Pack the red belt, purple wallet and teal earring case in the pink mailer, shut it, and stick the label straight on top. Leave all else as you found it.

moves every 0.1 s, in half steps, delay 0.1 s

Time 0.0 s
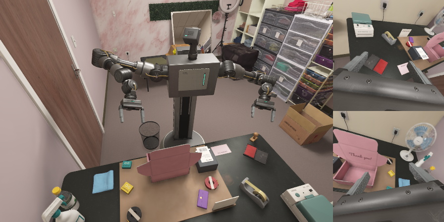C541 R454653402516550415419457460110e393600497 L654681437472550418404491527110e694670547

hold
R500496500 L500498500
R500490500e500490500 L500490500e500490500
R500480500e500480500 L500480500e500480500
R500470500e498472499 L500470500e499470502
R500462500e500462500 L500462500e500462500
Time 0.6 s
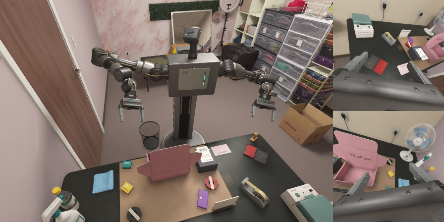C541 R454650402516550415419457460110e393597497 L654679437472550418404491527110e695668547

R500454500e502454501 L500452500e503454499
R500446500e505446504 L500444500e503448497
R500450500e501450503 L500450500e503452499
R500452500e502454501 L500454500e500456500
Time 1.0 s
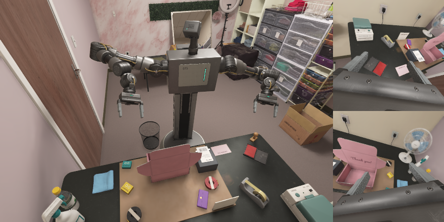C541 R454641402516550415419457460110e393588497 L654669437472550418404491527110e695658546

R500456500e500456500 L500456500e499456502
R500456500e500456500 L500456500e499456502
R500456500e500456500 L500456500e500456500
R500458500e500458500 L500458500e499458502
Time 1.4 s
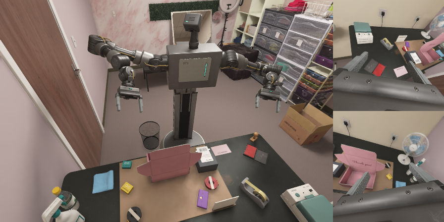C541 R454631402516550415419457460110e394578498 L654660437472550418404491527110e695649546

R500456500e500456500 L500456500e500456500
R500456500e500456500 L500456500e500456500
R500456500e500458500 L500456500e500458500
R500460500e498460499 L499460502e499460502
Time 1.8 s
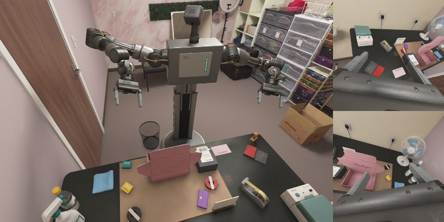C541 R454622402516550415419457460110e394569498 L654650437472550418404491527110e695639546

R500458500e500460500 L500458500e499460502
R500456500e500456500 L500456500e500456500
R500456500e500456500 L500456500e500456500
R499458502e500456500 L500458500e500458500
